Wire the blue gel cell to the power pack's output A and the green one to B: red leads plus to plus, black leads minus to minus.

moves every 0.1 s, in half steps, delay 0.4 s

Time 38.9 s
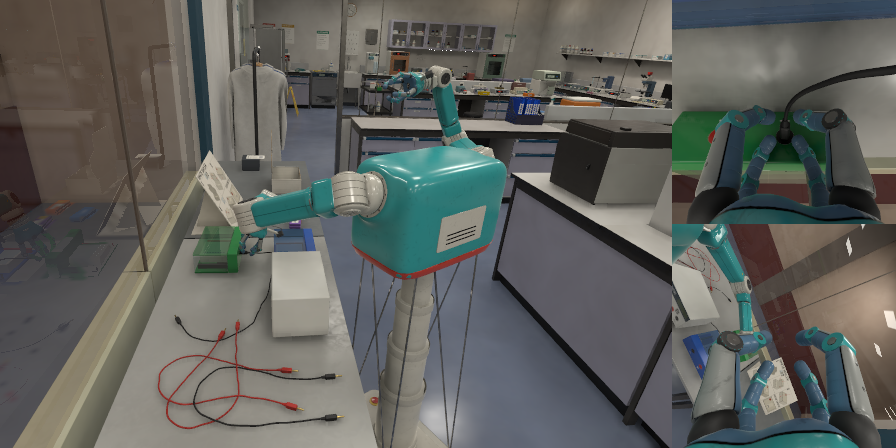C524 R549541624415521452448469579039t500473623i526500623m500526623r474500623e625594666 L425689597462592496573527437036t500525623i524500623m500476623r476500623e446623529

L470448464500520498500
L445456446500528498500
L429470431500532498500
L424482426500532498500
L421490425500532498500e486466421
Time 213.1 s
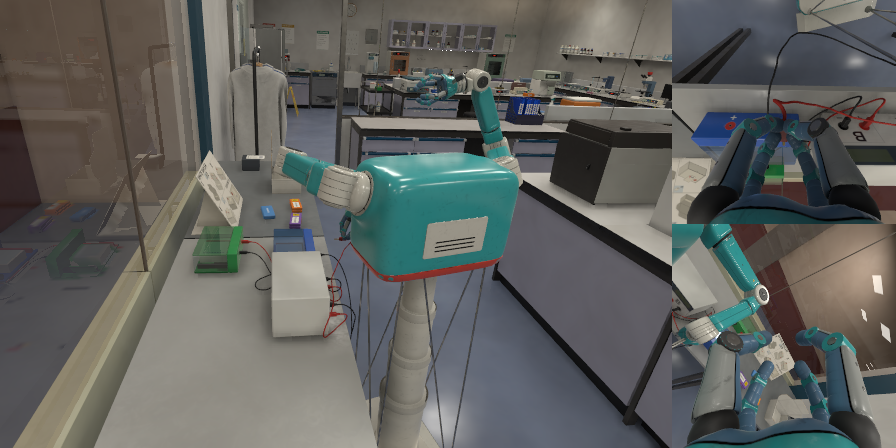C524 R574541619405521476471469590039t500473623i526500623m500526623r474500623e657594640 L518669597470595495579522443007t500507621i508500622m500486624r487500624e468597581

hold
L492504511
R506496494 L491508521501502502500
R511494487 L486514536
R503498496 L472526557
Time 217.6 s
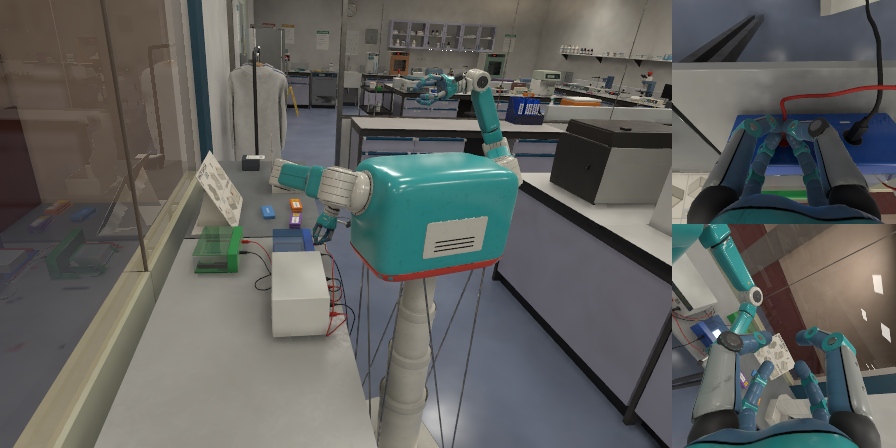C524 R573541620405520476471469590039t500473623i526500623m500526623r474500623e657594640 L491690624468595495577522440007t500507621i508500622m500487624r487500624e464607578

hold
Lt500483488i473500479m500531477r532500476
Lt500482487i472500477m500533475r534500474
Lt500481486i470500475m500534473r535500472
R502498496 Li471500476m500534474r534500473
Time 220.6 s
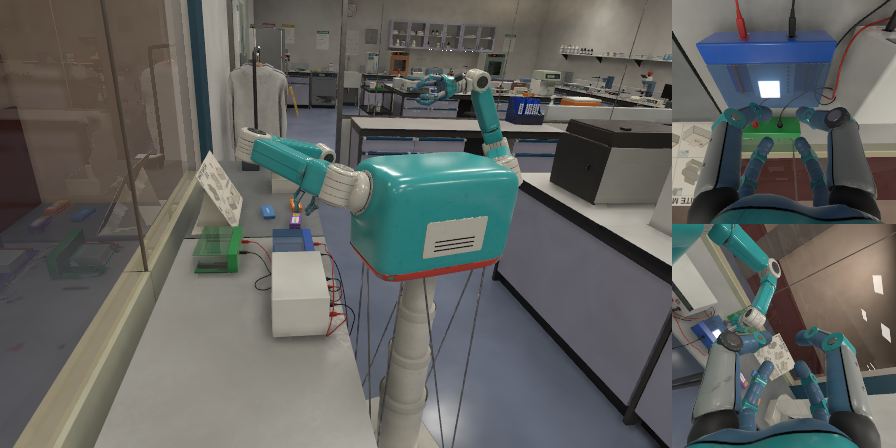C524 R573541619405521476471469590039t500473623i526500623m500526623r474500623e657594640 L476647603468595495577523440040t500526623i526500623m500473623r473500623e443579557

hold
hold
hold
hold
hold
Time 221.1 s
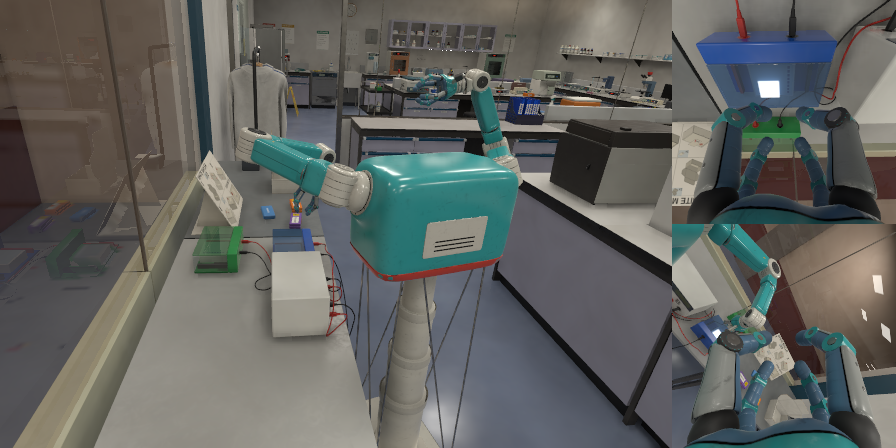C524 R573541619405521476471469590039t500473623i526500623m500526623r474500623e657594640 L476647603468595495577523440040t500526623i526500623m500473623r473500623e443579557

hold
hold
hold
hold
hold
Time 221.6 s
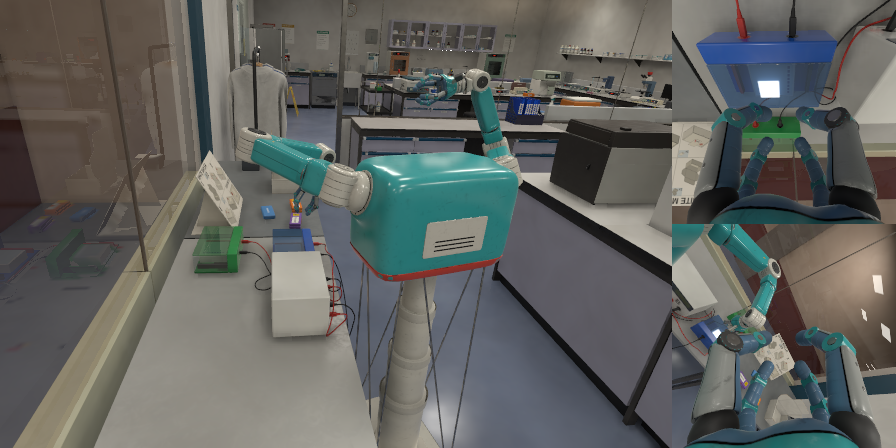C524 R573541619405521476471469590039t500473623i526500623m500526623r474500623e657594640 L476647603468595495577523440040t500526623i526500623m500473623r473500623e443579557

hold
hold
hold
hold
hold
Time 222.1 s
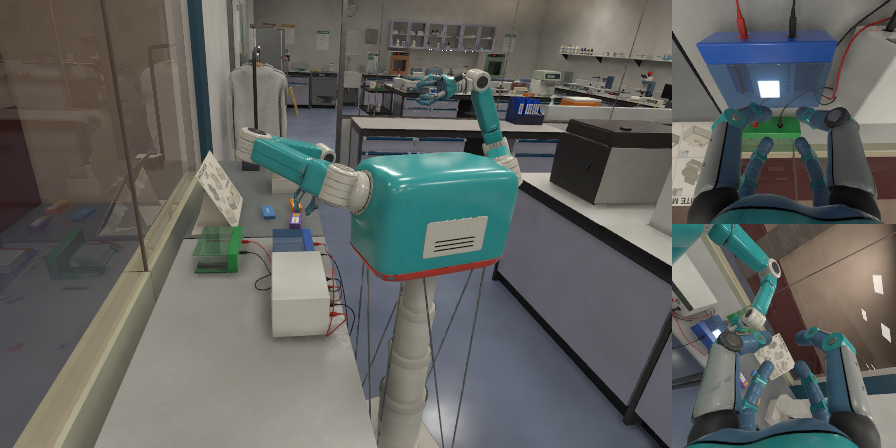C524 R573541619405521476471469590039t500473623i526500623m500526623r474500623e657594640 L476647603468595495577523440040t500526623i526500623m500473623r473500623e443579557

done
